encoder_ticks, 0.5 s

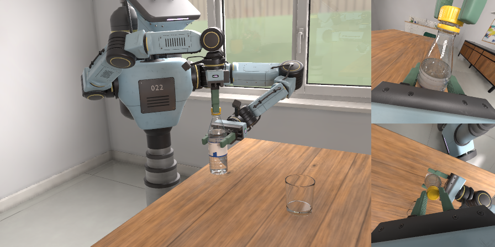R joints 120 -16 -103 54 -54 91 -11, 419 144 1030, -1 0 -100, -98 21 1, 31. L joints 92 68 -120 133 131 23 -55, 434 131 920, 67 -73 -13, -74 -67 -1, 56. Torso joints 171. Camera 1469 -148 1295, -94 17 -28, 20 98 -6
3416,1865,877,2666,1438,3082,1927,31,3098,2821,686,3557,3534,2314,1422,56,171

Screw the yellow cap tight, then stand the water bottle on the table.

3473,1851,779,2678,1540,3025,2608,21,3104,2822,681,3560,3545,2312,1414,51,172
